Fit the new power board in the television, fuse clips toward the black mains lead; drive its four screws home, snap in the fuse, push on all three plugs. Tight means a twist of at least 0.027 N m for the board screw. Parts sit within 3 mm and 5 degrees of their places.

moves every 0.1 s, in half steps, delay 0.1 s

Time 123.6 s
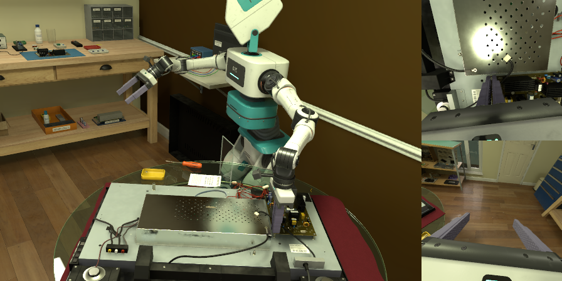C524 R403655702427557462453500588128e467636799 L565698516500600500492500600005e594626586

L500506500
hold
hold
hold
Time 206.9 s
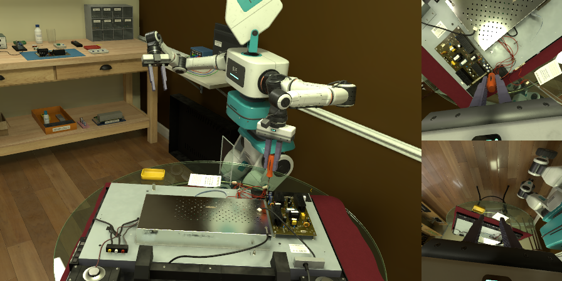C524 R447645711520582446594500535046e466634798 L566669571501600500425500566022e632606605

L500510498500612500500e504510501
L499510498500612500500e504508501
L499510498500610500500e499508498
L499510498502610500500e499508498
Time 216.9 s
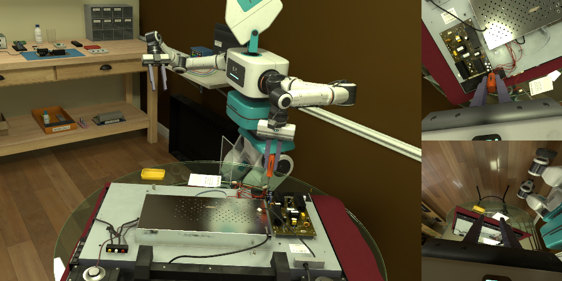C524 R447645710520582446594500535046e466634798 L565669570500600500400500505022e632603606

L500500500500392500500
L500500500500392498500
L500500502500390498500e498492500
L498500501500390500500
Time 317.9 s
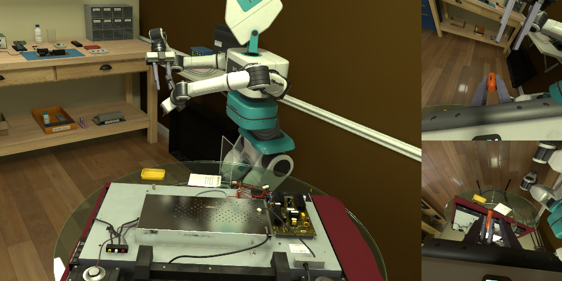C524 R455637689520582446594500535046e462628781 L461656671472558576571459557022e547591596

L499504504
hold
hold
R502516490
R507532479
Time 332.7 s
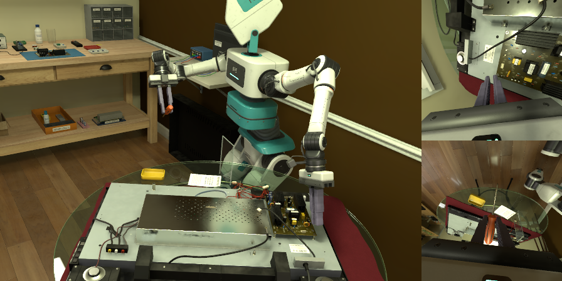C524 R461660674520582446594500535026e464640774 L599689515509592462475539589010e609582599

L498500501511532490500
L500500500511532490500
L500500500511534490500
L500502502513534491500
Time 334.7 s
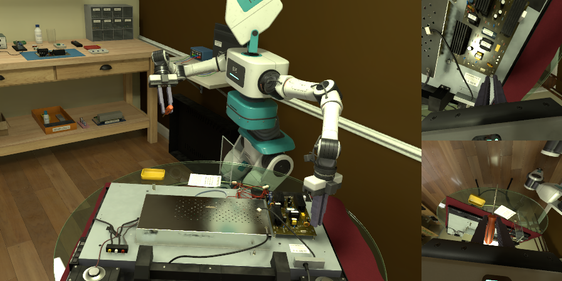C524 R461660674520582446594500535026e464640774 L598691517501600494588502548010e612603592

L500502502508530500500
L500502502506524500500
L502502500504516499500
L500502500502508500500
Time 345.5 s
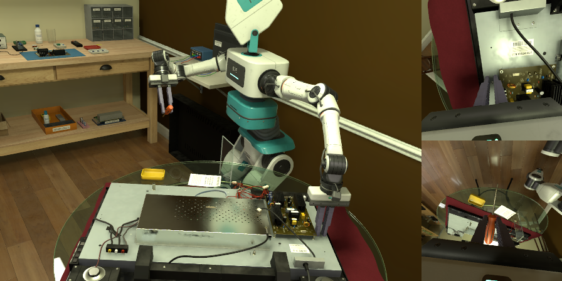C524 R461660674520582446594500535026e464640774 L606704522500600500400500496012e608604590

L500500500500500500488
hold
hold
hold
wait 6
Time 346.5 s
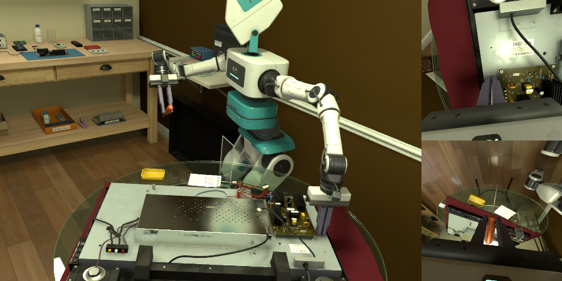C524 R461660674520582446594500535026e464640774 L606704522500600500400500496005e608604590

hold
L500478500
L500458500
L500444500
L496446499497504503500
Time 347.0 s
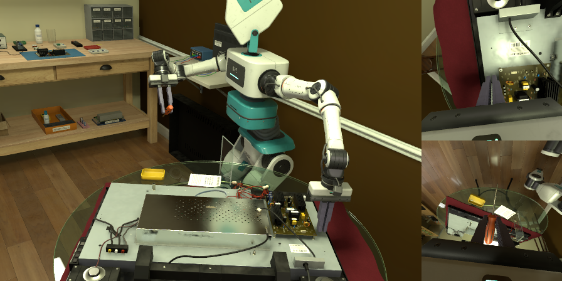C524 R461660674520582446594500535026e464640774 L606696522501600500400501496005e608599591

L489462493487510509500
L486480490480514516500
L484490490477516519500
L484494490475516518500
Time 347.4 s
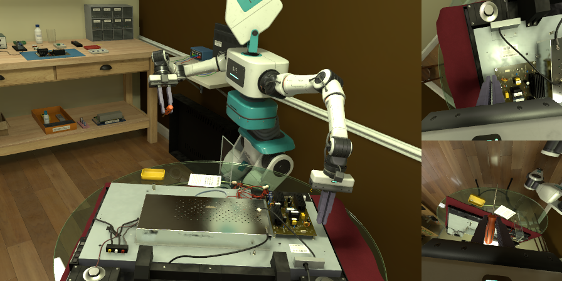C524 R461660674520582446594500535026e464640774 L603690520490599487401490506005e614591597

L484498490475516518500
L484500490475516518500
L482500489475516518500
L484498490473518518500
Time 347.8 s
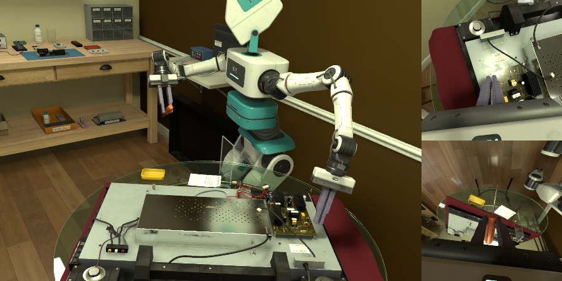C524 R461660674520582446594500535026e464640774 L599690518474592470405479521005e623590603

L488496491472516514500
L492496492470514511500
L493496494470512511500
L495496495469512509500
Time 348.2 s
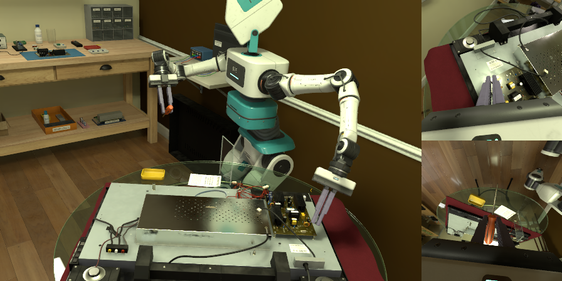C524 R461660674520582446594500535026e464640774 L597689516461580455410477537005e634596610

L500496494467510506500
L501496494466508504500
L503496497466508504500
L502496499466508504500
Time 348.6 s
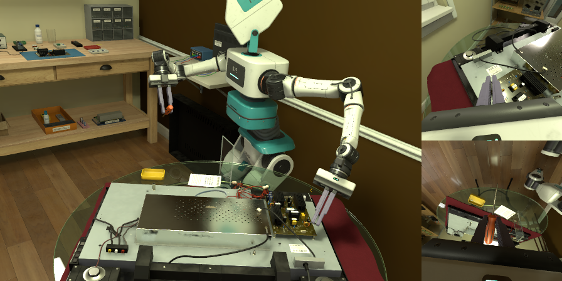C524 R461660674520582446594500535026e464640774 L597688515454565439414485548005e645608620

L502496499466508504500
L503494497466508504500
L503496497466508504500
L502504499468508504500
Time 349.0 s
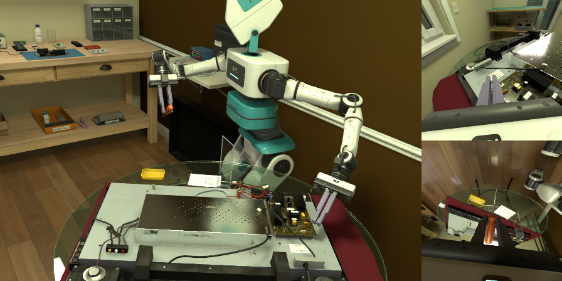C524 R461660674520582446594500535026e464640774 L598687515449545427417496556005e651629631

L500520500481506503500
L498534501
L498530500498500500500
L502522500
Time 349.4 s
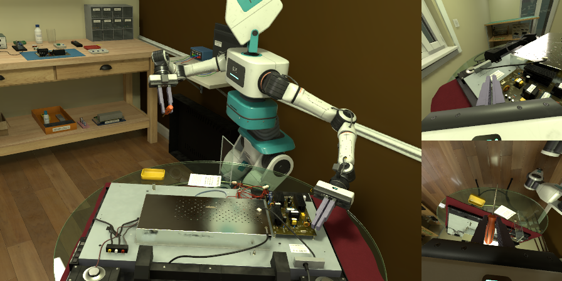C524 R461660674520582446594500535026e464640774 L597693515446538425419500558005e648644635

L502512500
hold
hold
hold
hold
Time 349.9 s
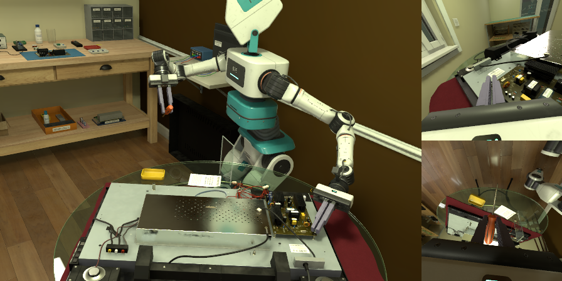C524 R461660674520582446594500535026e464640774 L598695515446538425419500558005e648645636

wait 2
L500500500495506505500
L500500500490512508500
L500500500487518511500e477544494
L498498500484520515500
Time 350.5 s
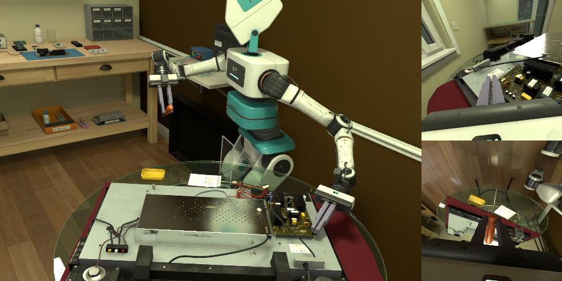C524 R461660674520582446594500535026e464640774 L598695515440532427423500563005e644653636

L500496502484520516500
L500498502484520515500
L500502502489516512500
L500506502494510507500
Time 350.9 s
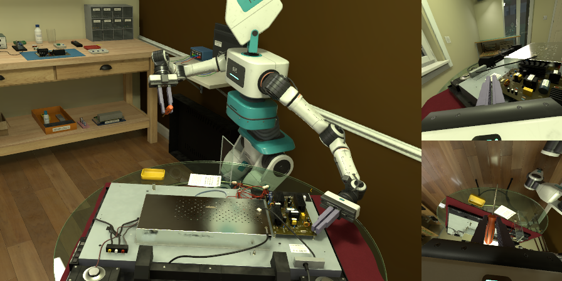C524 R461660674520582446594500535026e464640774 L598694515426515434433500574005e636661630

L500504502497504503500
L500502500
hold
hold
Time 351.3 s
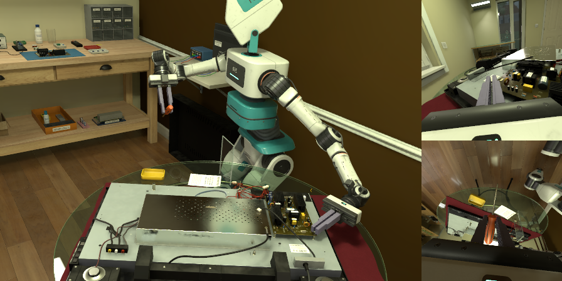C524 R461660674520582446594500535026e464640774 L598695515424512436435500576005e635662628

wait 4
L500502500
L501504502
L501504502
L500504500
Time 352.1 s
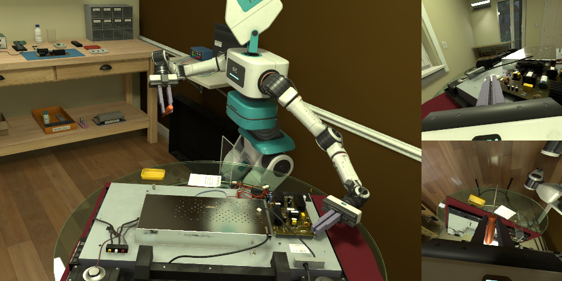C524 R461660674520582446594500535026e464640774 L598696516424512436435500576005e635662628

hold
hold
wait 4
L500502500
L500504500
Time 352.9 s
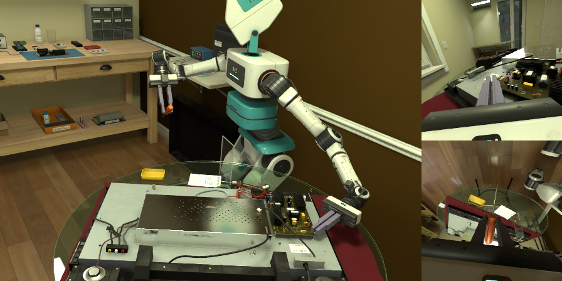C524 R461660674520582446594500535026e464640774 L598696515424512436435500576005e634662628

hold
hold
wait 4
L500502500
L500504500
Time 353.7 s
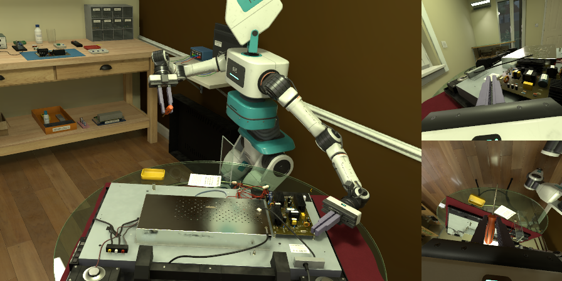C524 R461660674520582446594500535026e464640774 L598696515424512436435500576005e634662628

hold
L500506500
hold
L500506500500500498500
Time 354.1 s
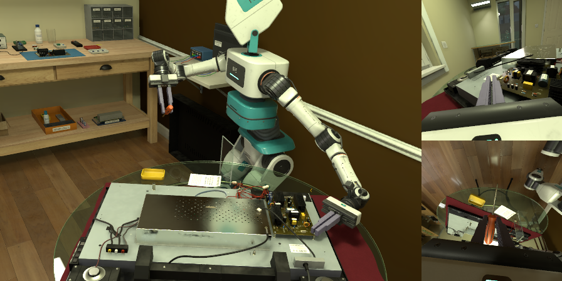C524 R461660674520582446594500535026e464640774 L598696515424512436435500576005e634663628

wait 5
L500500500500500500500
hold
hold
hold
L500502500500500500510
L500502500500500500506
hold
hold
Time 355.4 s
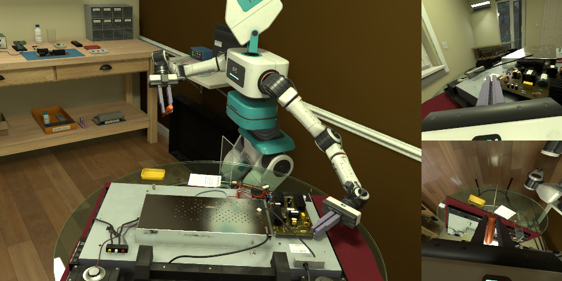C524 R461660674520582446594500535026e464640774 L597696515424511436435500576005e634663628

hold
hold
hold
hold
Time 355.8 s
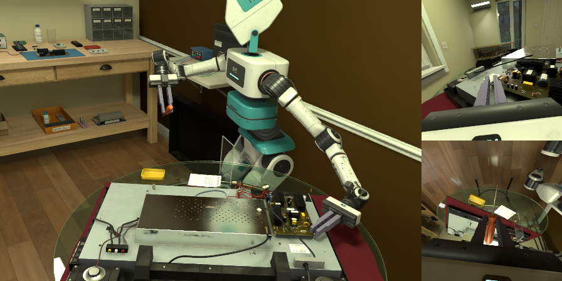C524 R461660674520582446594500535026e464640774 L597696515424511436435500576011e634663628

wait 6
L500498500
L500494500500500498500
L500488500
L498482500
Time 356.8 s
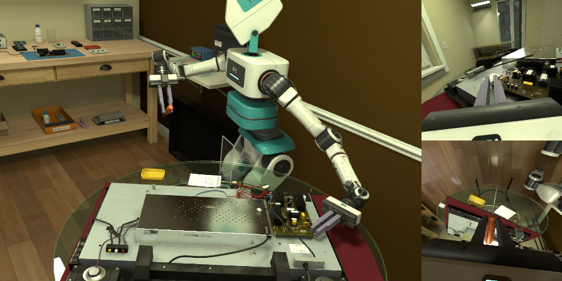C524 R461660674520582446594500535026e464640774 L598696516424512436435501576011e635662628

L500480500
L500480500
L500486500
hold
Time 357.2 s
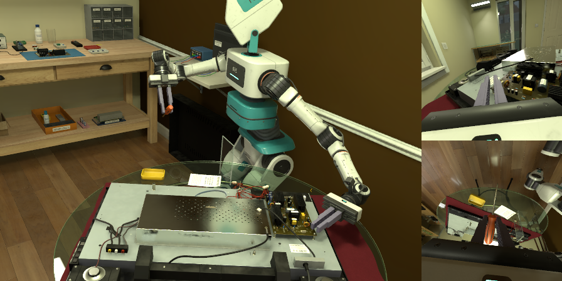C524 R461660674520582446594500535026e464640774 L597692516424512436435501576011e637660629

hold
hold
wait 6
L500476500
L498452500
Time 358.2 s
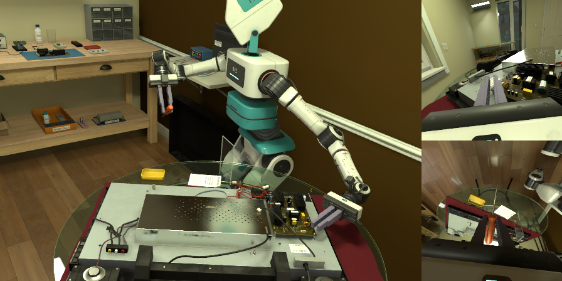C524 R461660674520582446594500535026e464640774 L597691516424512436435501576011e637660630

L491436502502502500500
L481428501502504500500
L454430503502510499500
L427438504504516499500
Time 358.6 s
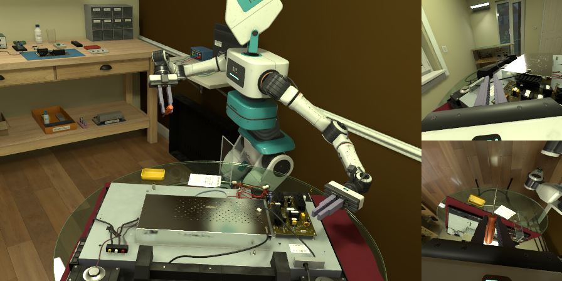C524 R461660674520582446594500535026e464640774 L594676516423513438437500578011e643652631

L410446506506518500500
L403452509507520498500
L400460514507522498500
L398466520507522498500
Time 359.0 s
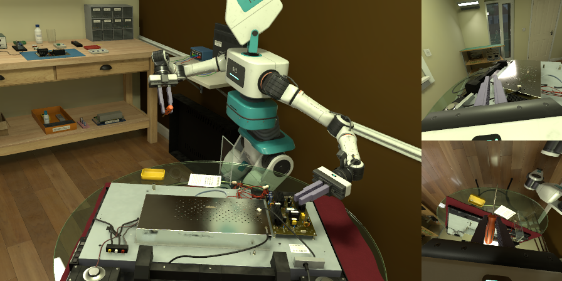C524 R461660674520582446594500535026e464640774 L574665518415518450449497586011e643643624

L397474524509522496500
L396478528509522496500
L397482532507522496500
L398486538507524496500
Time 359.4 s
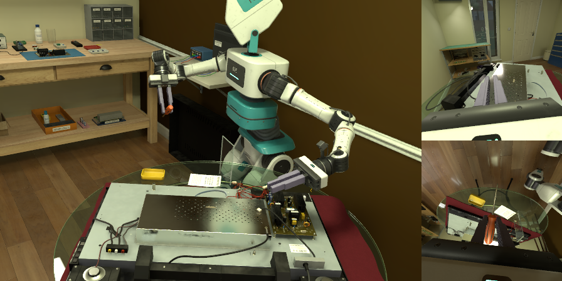C524 R461660674520582446594500535026e464640774 L551659523408523467464492593011e639635614

L401490543507524496500
L402492548507524496500
L402496552508524494500
L405498557506524493504
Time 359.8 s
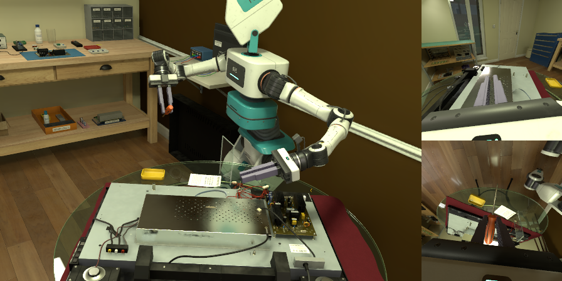C524 R461660674520582446594500535026e464640774 L529657533405528485481487597011e632630605

L409500560506524493500
L412502565508522494518
L415502569506524493500e458490469
L420502573506524493534
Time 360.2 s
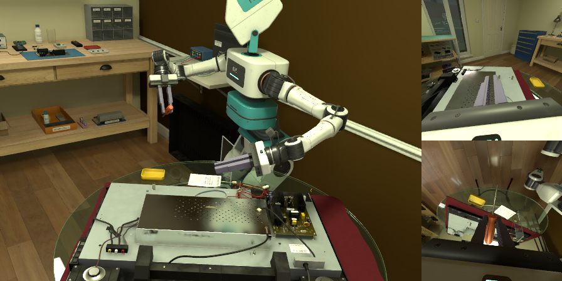C524 R461660674520582446594500535026e464640774 L508657547406533504498483598017e623626597

L423500576506524493500
L426504582506524491500
L429502585504524491500
L433500586504526491500
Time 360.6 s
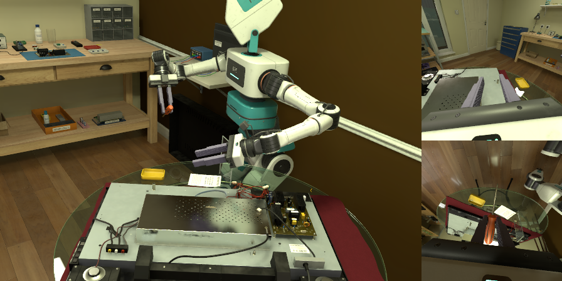C524 R461660674520582446594500535026e464640774 L491658565410538523516478596045e612621591

L438498590504526491500
L444494593504524491500
L449490597504524491500
L453486597502526490500
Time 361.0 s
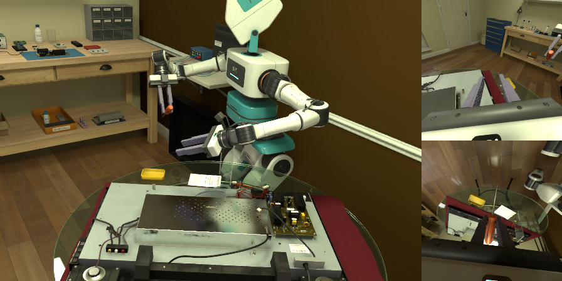C524 R461660674520582446594500535026e464640774 L478657585420543541532473591045e600618586

L459484599502526490500
L464484602502526490500
L470484604502526490500e439474495
L474482605500526490500
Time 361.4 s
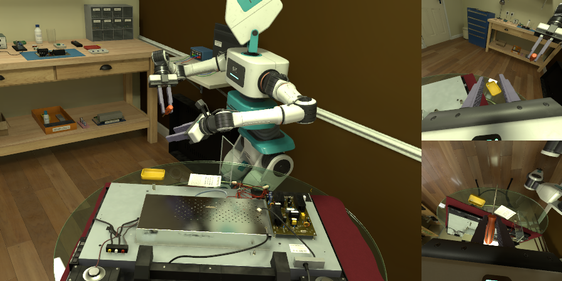C524 R461660674520582446594500535026e464640774 L469654608433548557547469582045e586613584

L480480604500526490500
L486484606500526490500
L492484607500526490500
L496482606499526489500
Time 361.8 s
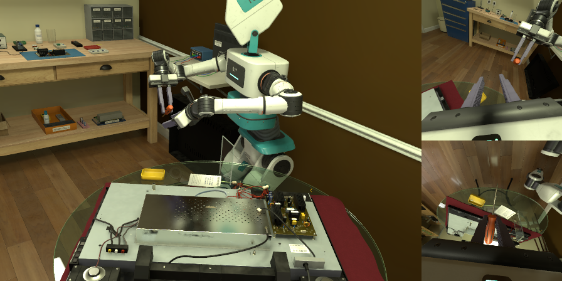C524 R461660674520582446594500535026e464640774 L465650632450553569560464572045e573608585

L501482601499526489500e441472512
L506484592500524492500e445470515
L505488571500518494500e460480513
L504492549499512496500e468488511
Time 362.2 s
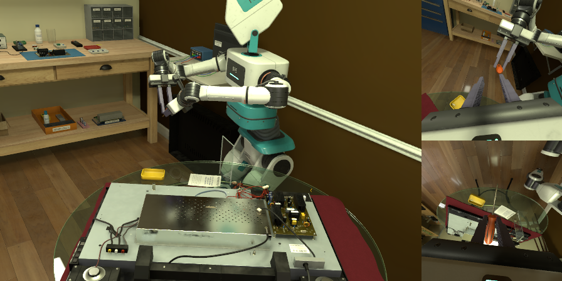C524 R461660674520582446594500535026e464640774 L466647653468557576569460560045e561602588

L502496523
L500498506500502500500
hold
hold
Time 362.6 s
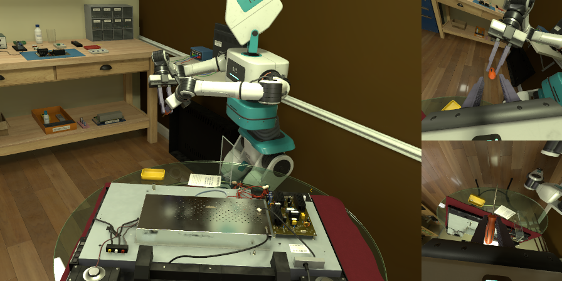C524 R461660674520582446594500535026e464640774 L467646658471558577571459557045e559601589

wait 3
L495508513
L489518526
L487526536
L486528538
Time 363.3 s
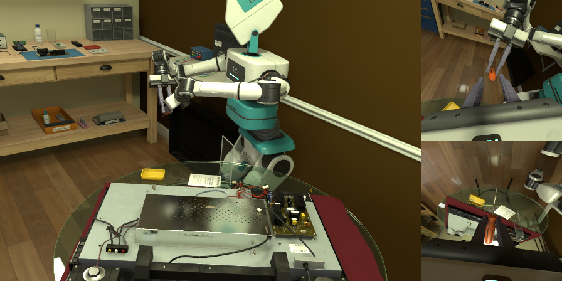C524 R461660674520582446594500535026e464640774 L465648661471558577571459557045e555602589

L486528538
L484526537
L488522530
L492516523
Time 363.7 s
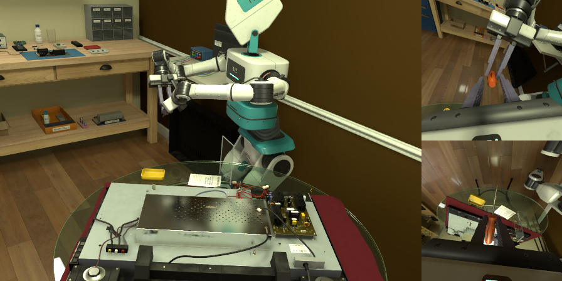C524 R461660674520582446594500535026e464640774 L462654670472558577571459557045e550603591

L495508511
L499502504
hold
L500500500500500500460
L500500500500500500460
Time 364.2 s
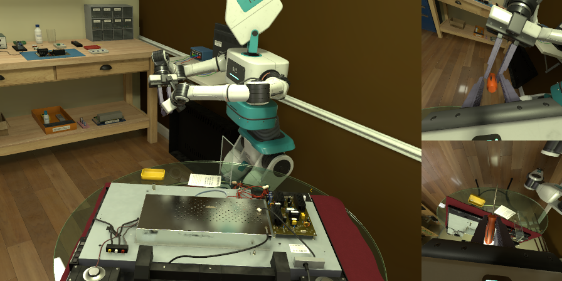C524 R461660674520582446594500535026e464640774 L461656672471558577571459557045e549604592

L500500500500500500460
L500500498500500500460
L500500498500500500477
hold
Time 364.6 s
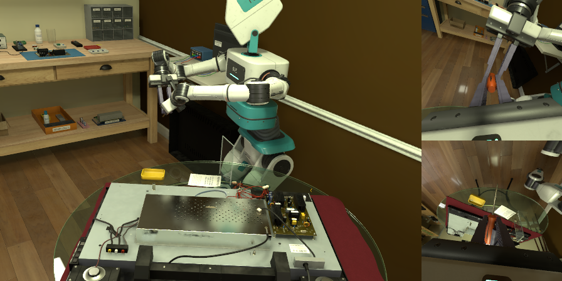C524 R461660674520582446594500535026e464640774 L461656672472558577571459557022e549604592

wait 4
R500498500500500500510
hold
R499496504500500500520
R498490508
R494478515
